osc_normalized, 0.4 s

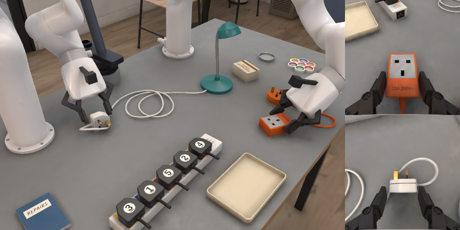R 153 -173 39, 63 -19 -75, -31 -95 -2, 62. L 577 145 29, -41 -65 -64, -84 53 0, 63. Camera 763 -607 593, -48 62 -62, 79 62 1

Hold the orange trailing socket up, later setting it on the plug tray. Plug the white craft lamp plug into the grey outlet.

[0.000, -0.001, -0.002, -0.005, 0.009, -0.001, 0.58, -0.002, -0.001, 0.000, 0.000, 0.000, 0.000, 0.57]
